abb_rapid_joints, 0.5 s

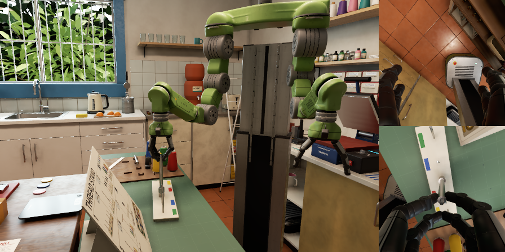R joints 12 3 17 98 108 162 158, 458 -276 175, 0 0 -100, 47 -88 0, 7, tips 16 -11 146, 18 12 146, -18 5 145, -18 -4 145. L joints 18 -39 64 90 64 -153 136, 358 288 207, 0 0 -100, 0 -100 0, 126, tips 18 74 147, 18 -74 147, -18 -74 147, -18 74 147. Torso joints 848. Base. Camera 1263 288 484, -86 -47 -18, -48 88 1
T_ROB_R: MoveAbsJ [11.9,2.6,16.7,98.1,108.1,161.7,157.8], vmax, fine, tool0;
T_ROB_R: g_MoveTo 6.6;
T_ROB_R: Set_thumb [16.5,-11.0,145.6];
T_ROB_R: Set_index [18.4,11.6,145.5];
T_ROB_R: Set_middle [-18.4,4.6,145.0];
T_ROB_R: Set_ring [-18.4,-4.4,145.1];
T_ROB_L: MoveAbsJ [18.1,-38.9,63.6,89.9,63.9,-152.5,135.8], vmax, fine, tool0;
T_ROB_L: g_MoveTo 126.1;
T_ROB_L: Set_thumb [18.4,74.0,146.6];
T_ROB_L: Set_index [18.4,-74.1,146.5];
T_ROB_L: Set_middle [-18.4,-74.1,146.5];
T_ROB_L: Set_ring [-18.4,74.1,146.5];
Set_torso [847.5];
Set_base [0.0,0.0,0.0];

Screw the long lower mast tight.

T_ROB_R: MoveAbsJ [12.0,2.5,16.8,98.1,107.8,162.0,157.9], vmax, fine, tool0;
T_ROB_R: g_MoveTo 10.2;
T_ROB_R: Set_thumb [16.6,-13.7,145.8];
T_ROB_R: Set_index [18.4,12.9,145.8];
T_ROB_R: Set_middle [-18.4,6.0,145.3];
T_ROB_R: Set_ring [-18.4,-5.8,145.5];
T_ROB_L: MoveAbsJ [18.0,-38.8,63.6,89.8,63.9,-152.5,135.8], vmax, fine, tool0;
Set_base [-0.1,-0.1,0.0];
